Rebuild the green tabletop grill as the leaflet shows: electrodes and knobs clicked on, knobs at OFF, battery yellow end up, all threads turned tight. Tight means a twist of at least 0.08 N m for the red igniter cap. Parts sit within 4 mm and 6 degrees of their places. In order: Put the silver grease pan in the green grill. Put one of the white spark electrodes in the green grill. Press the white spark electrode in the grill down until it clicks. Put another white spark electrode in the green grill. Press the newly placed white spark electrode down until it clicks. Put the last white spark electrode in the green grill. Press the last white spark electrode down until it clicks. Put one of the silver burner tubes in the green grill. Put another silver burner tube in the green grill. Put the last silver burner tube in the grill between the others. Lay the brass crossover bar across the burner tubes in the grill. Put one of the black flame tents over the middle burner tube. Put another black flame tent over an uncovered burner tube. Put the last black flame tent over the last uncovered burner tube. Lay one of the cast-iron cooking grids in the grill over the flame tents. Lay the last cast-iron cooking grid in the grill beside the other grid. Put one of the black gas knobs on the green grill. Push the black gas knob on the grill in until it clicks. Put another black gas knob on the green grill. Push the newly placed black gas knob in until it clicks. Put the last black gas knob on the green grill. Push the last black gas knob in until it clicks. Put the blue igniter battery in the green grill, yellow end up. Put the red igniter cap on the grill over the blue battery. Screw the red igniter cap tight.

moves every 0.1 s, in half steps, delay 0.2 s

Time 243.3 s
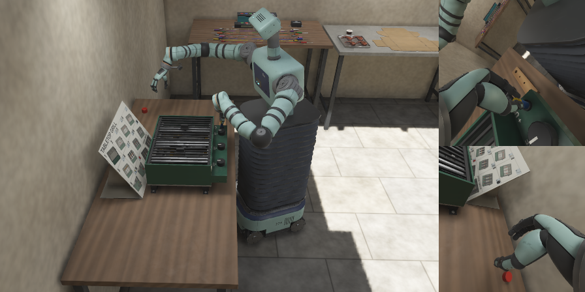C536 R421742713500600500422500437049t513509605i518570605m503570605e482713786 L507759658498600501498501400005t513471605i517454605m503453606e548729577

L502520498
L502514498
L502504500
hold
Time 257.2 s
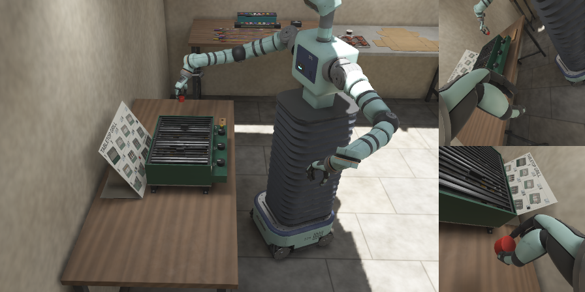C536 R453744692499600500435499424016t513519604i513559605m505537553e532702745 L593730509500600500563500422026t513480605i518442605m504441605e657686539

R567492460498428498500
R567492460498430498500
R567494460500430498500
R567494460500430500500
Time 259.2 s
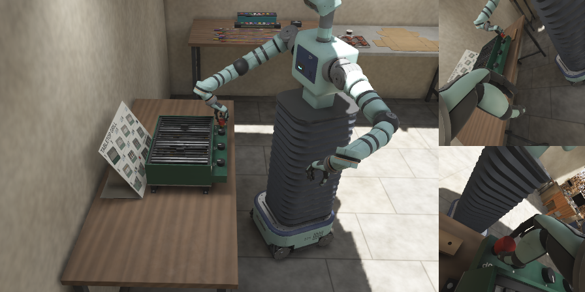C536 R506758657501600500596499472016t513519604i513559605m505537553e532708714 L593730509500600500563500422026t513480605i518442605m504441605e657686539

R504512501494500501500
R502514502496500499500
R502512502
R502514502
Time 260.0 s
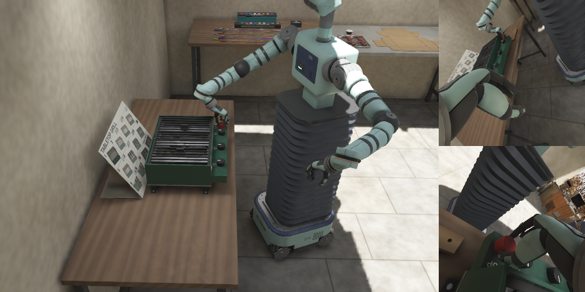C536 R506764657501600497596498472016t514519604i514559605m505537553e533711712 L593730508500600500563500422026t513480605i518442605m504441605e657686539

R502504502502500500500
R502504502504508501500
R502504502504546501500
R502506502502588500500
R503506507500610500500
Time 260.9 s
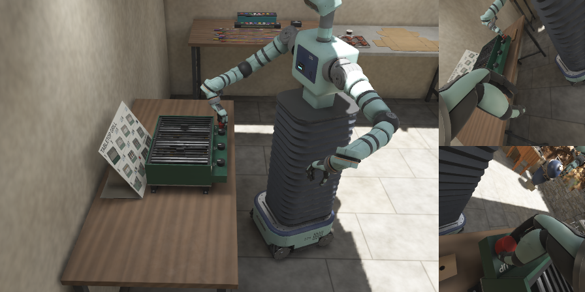C536 R507764657500600501549501413016t513520604i513559605m505537553e540720731 L593730509500600500563500422026t513480605i518442605m504441605e657686539

R503506505500618500500
R505506505500618500500e572558482
R505506503500620502500
R503506505500622500500t504514497
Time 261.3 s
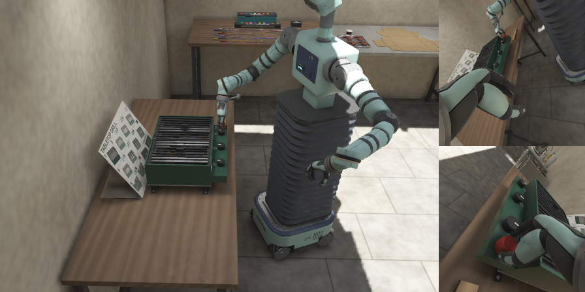C536 R507764657501600501463501407016t512520604i513560605m505537553e553730740 L593730508500600500563500422026t513480605i518442605m504441605e657686539

R505506505500620500500e549532419
R505506503502620500500e513506427
R503506503502620500500e501494416
R503504503502620500500e522494386
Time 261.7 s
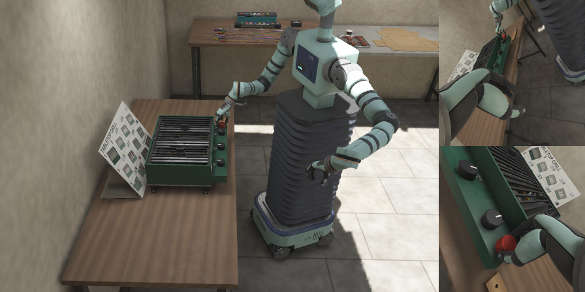C536 R507764658501600499404501471015t514521604i513561605m505537553e567741726 L593730508500600500563500422026t513480605i518442605m504441605e657686539

R504504501502612500500t499513497e525486381
R504504501502570500500
R504504501
hold
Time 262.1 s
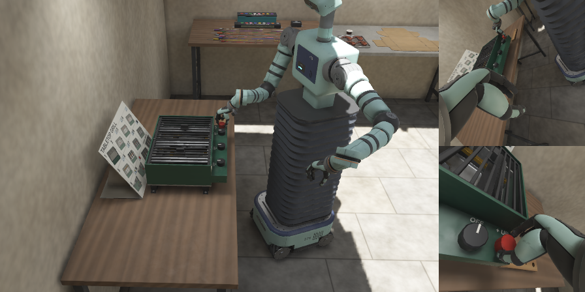C536 R507764658501600499416501555016t516520604i513560605m505537553e570739704 L593730509500600500563500422026t513480605i518442605m504441605e657686539

hold
Rt499510498i501487497e493500505
R503502503t499504499i500496499
Rt500499500i500501500e490498506
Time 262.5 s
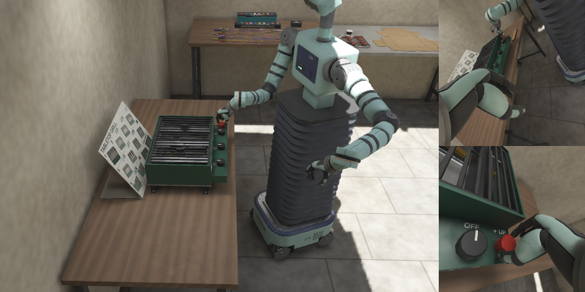C536 R507764657500600500422500563016t515521604i514560605m505537553e570738700 L593730509500600500563500422026t513480605i518442605m504441605e657686539

R502502502500494500500t500498500i500501500
R499500504500456500500t500498500i500501500e467502562
R501500504500414500500t500497500i500502500
R503498505500390498500t499494500i500504500m500500501
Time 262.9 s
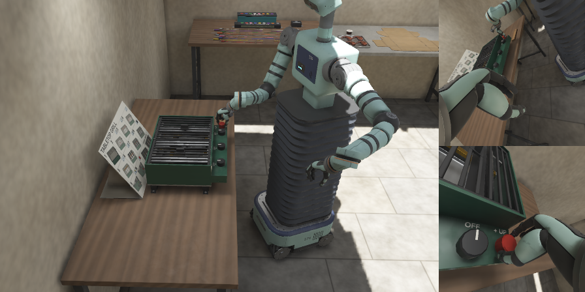C536 R507764657500600500422500563017t515520604i513562605m505537553e568738703 L593730508500600500563500422026t513480605i518442605m504441605e657686539

R503498503498382498500m500499505
R502498502498382498500t498496500m500500505
R502496502498380498500i499500500m500500505
R502494502497380497500m500500505
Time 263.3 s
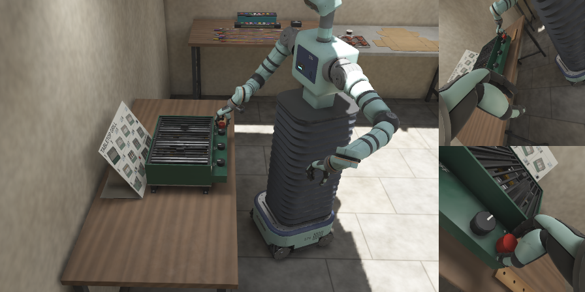C536 R507765657500600501400500491024t515515604i513566605m505537554e555734729 L593730509500600500563500422026t513480605i518442605m504441605e657686539

R502494502497380497500
R500494502497382497500m500500503
R497494503498382498500e452438493
R495494503498382498500
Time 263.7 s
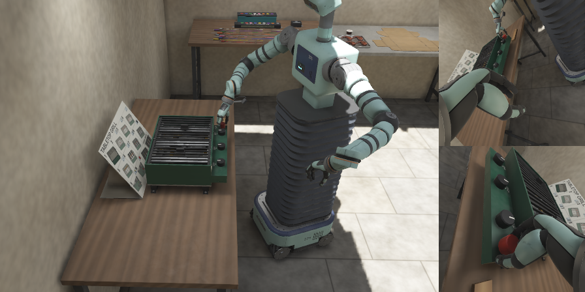C536 R508765657500600502445501417026t513513604i512566605m505537561e542717747 L593730509500600500563500422026t513480605i518442605m504441605e657686539

R498494500497382497500
R500492498497382497500
R502494498497380497500
R502494500498380500500
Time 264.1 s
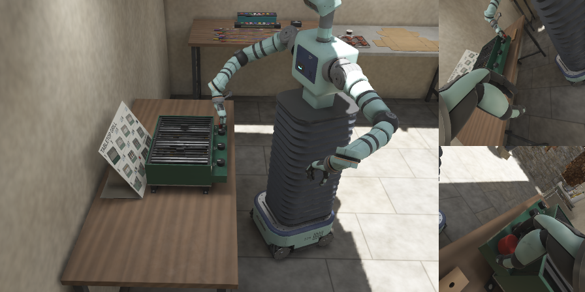C536 R507765658500600502530502404026t513513604i512566605m505537562e533708741 L593730509500600500563500422026t513480605i518442605m504441605e657686539

R502494500498390500500
R502494500500430500500
R502494500502474500500
hold
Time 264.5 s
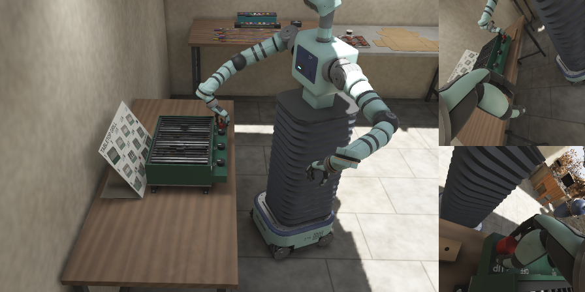C536 R507765657500600500592499461026t513513604i512566605m505537562e529704719 L593730508500600500563500422026t513480605i518442605m504441605e657686539

hold
R502496502500498500500t500503500i501497500
R502496502t500505500i501495500
Ri500495500
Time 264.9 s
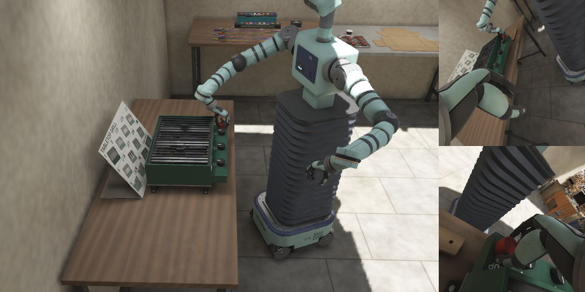C536 R507765657500600500596500471026t513513604i512566605m505537562e529703715 L593730509500600500563500422026t513480605i518442605m504441605e657686539

R502494502t500504500i500495500
R502494502498502500500t500499500i500496500
R502494502t499499500i500495500
Rt499504499i500497499
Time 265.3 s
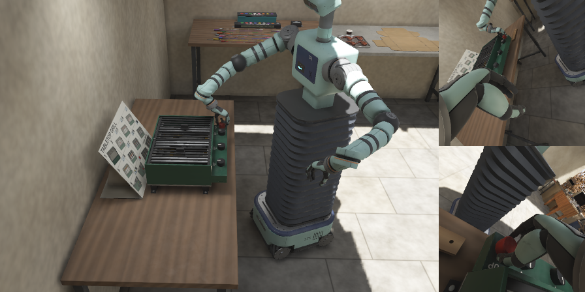C536 R507764657500600501596500472020t513516605i513561605m505537562e529703715 L593730508500600500563500422026t513480605i518442605m504441605e657686539

R502494502500506502500t500509499i501493499m500500498
R502496502500544500500m500500497
R502496502500588500500i501493499
R501496504500610500500t501510498i501491498m500500497
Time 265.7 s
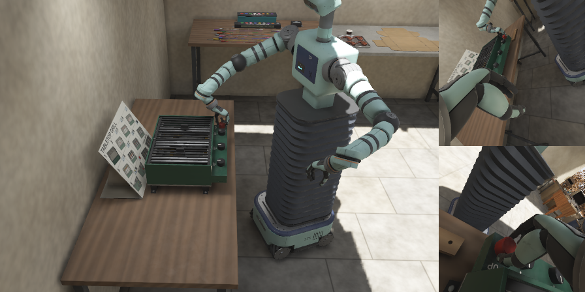C536 R507764657500600500595500470019t513516604i513559605m505537562e528703716 L593730508500600500563500422026t513480605i518442605m504441605e657686539

R501498506500616500500t501511498i501490497
R501498506500618500500t502512498i501488497m500500497
R501498504500618502500t502512498i501485496
R502498502498616502500t502513497i502482495m500500497
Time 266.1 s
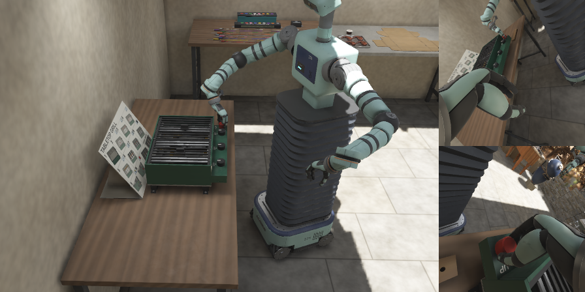C536 R507764657500600501549501413017t512518604i513560606m506537558e532707736 L593730509500600500563500422026t513480605i518442605m504441605e657686539

R503498503498612502500t502514497i502481495
R503498505498614500500m500500498e540558503
R501498504498618502500m500500498
R501498504500620502500t502513497i502482495m500501498
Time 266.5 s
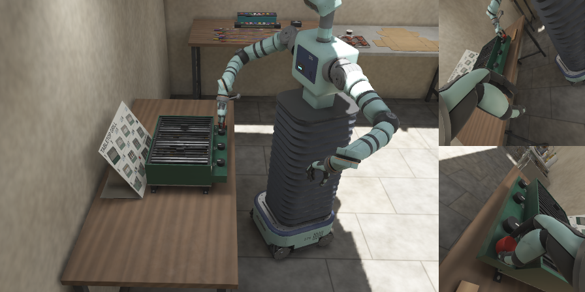C536 R507764657501600501475501403016t513520604i513560605m506537555e536709748 L593730508500600501563500422026t513480605i518442605m504441605e657686539

R501496504502620502500
R501496504502620502500
R501496504502620502500
R503496505504620501500
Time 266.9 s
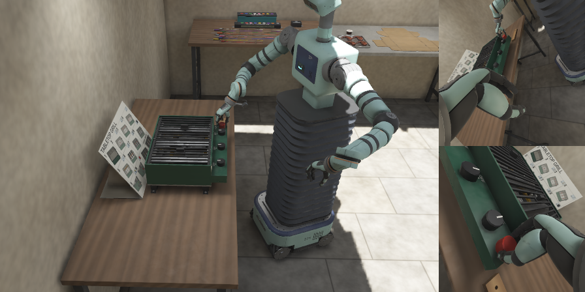C536 R507764657502600499409501458016t514520604i513560605m506538553e547726738 L593730508500600500563500422026t513480605i518442605m504441605e657686539

R503496505504614501500t498514496
R507498506504574501500
hold
R505496505502504500500
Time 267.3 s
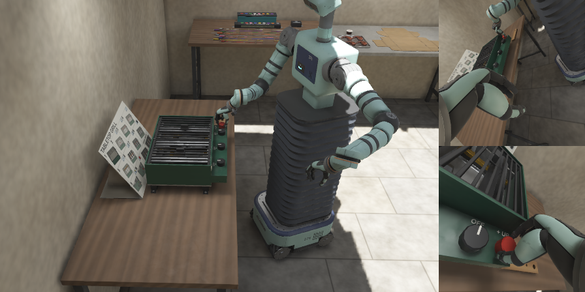C536 R506764657501600498416502554017t515518605i513559605m506538553e563737709 L593730508500600500563500422026t513480605i518442605m504441605e657686539

hold
R507496504502500500500t498512497i502486496
R507496504t499505499i501495499
Rt500499500i500501500
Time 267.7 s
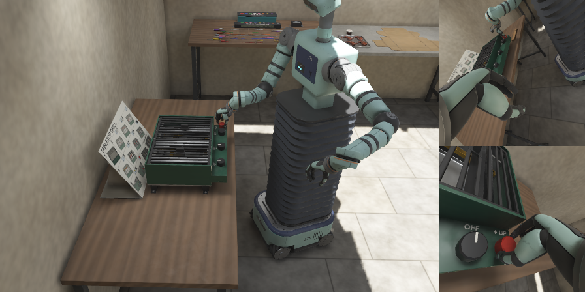C536 R506764657500600499423501563017t515519604i513559605m506538553e566737704 L593730509500600500563500422026t513480605i518442605m504441605e657686539

R507496504502500500500i499501500
R507496504502494500500t499498500i499501500
R503496503502458500500t499498500i500501500e469498556
R500496502500416498500t499495500i500504500m500500501
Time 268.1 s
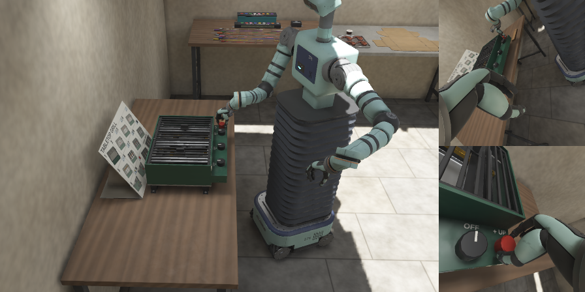C536 R507764658500600500423500564020t516518604i513562606m506538553e567738704 L593730508500600500563500422026t513480605i518442605m504441605e657686539

R502498502500392498500t498495500m500499504e417462639
R503500505500384498500m500498506
R503500505501380496500t498498500m500499506
R502498502501380496500m500500505
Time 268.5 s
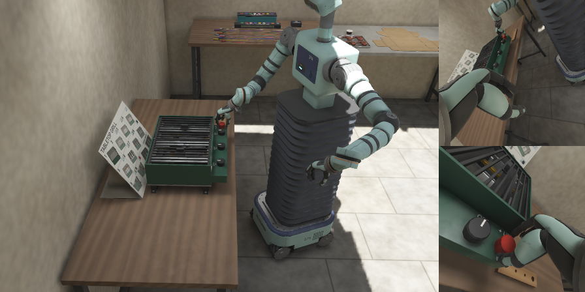C536 R507764657499600501401499516025t515514604i513565606m506538554e555734724 L593730509500600500563500422026t513480605i518442605m504441605e657686539

R502496502499380496500t499500500m500500504
R502494502499380496500
R500494502497382497500i500499500
R497496503497386497500
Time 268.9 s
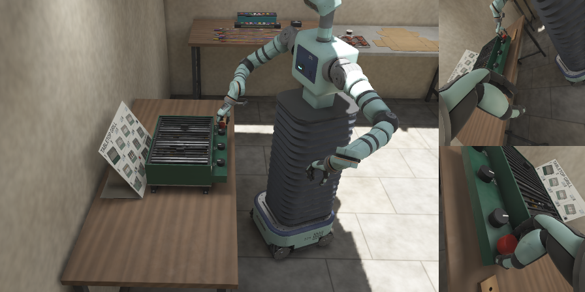C536 R508764658500600502419501442027t513512604i513567606m506537560e542718745 L593730509500600500563500422026t513480605i518442605m504441605e657686539

R495494503498388498500
R496494501498384498500
R500494500497380497500
R502494498497380497500
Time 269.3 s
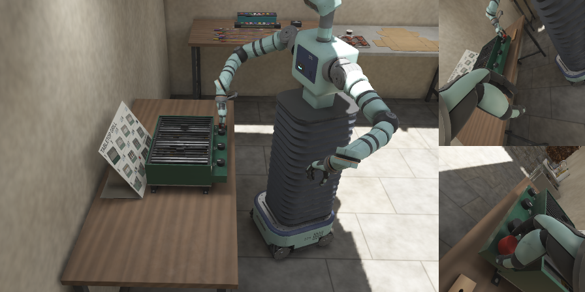C536 R508764658499600503503503400026t513512604i513566606m506536562e533704746 L593730509500600500563500422026t513480605i518442605m504441605e657686539

R502496498498380498500
R502496500500382498500
R502494500500420498500
R502494500502468500500
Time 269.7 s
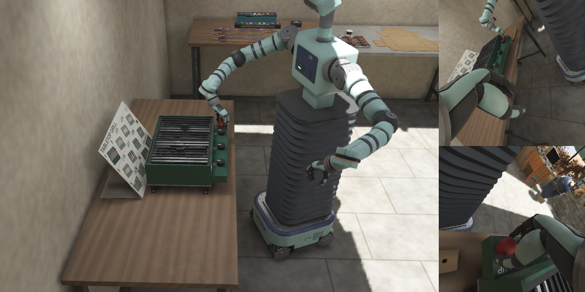C536 R507764658500600500580501440026t513512604i513566606m505536562e528703726 L593730509500600500563500422026t513480605i518442605m504441605e657686539

hold
R501496504500498500500
hold
R502498500
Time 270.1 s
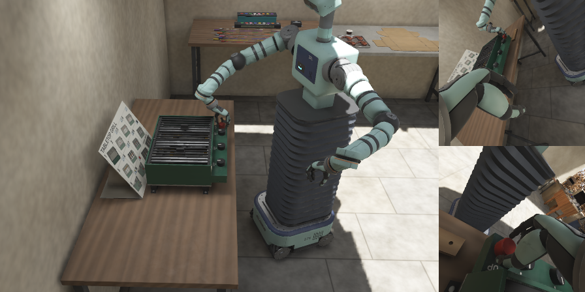C536 R507764658500600501596500471026t513512604i513566606m506536562e528701716 L593730508500600500563500422026t513480605i518442605m504441605e657686539

hold
hold
Rt500505500i500495500
Ri500494500
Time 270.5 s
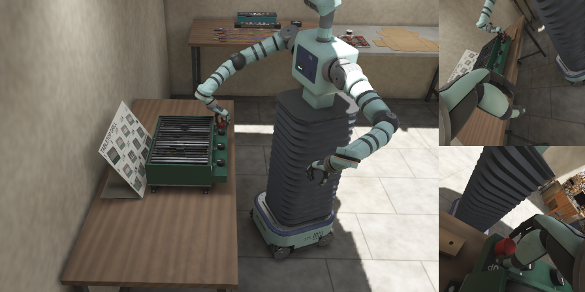C536 R507764658500600501596500472026t513512604i513566606m506536562e528701715 L593730508500600500563500422026t513480605i518442605m504441605e657686539

Ri500494500
R500498502t500499500i500494500
Rt500499500i500494500
R500496500498500502500i500494500
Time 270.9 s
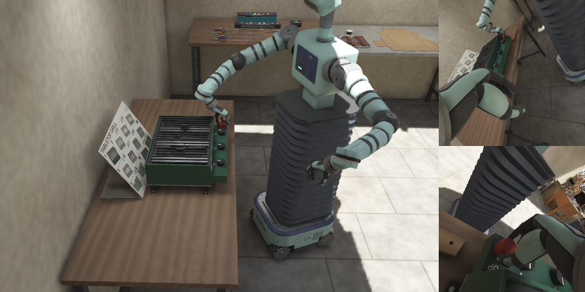C536 R507764658500600501596500472021t513515605i513562606m506536562e528701715 L593730509500600500563500422026t513480605i518442605m504441605e657686539

Rt500506499i501494498
R500498502500508500500t501513498i502488496m500500498
R499498504500546500500t501518496i502483494m500500497
R499498504500588500500t501516497i502484495
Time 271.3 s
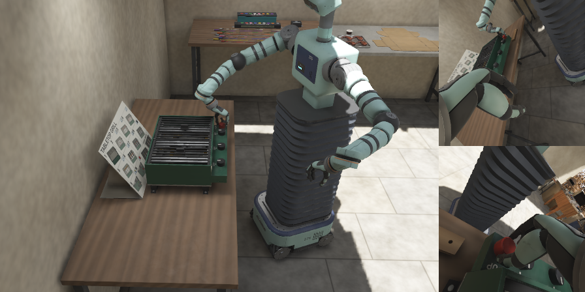C536 R507764657500600500596500472019t513515605i513558606m506536562e528701715 L593730508500600500563500422026t513480605i518442605m504441605e657686539

R499498504500610500500t501516497i502483495m500500497
R501498506498618502500m500500497
R501498506498618502500
R501498506498618502500
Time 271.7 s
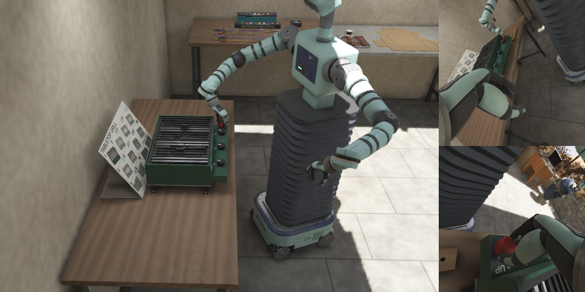C536 R507764657500600501574501433017t513518604i513557605m506536559e529704731 L593730508500600501563500422026t513480605i518442605m504441605e657686539

R503498505498614500500m500500497e523508552
R503500505498608500500e535542528
R503498505498612502500
R503498505500618502500
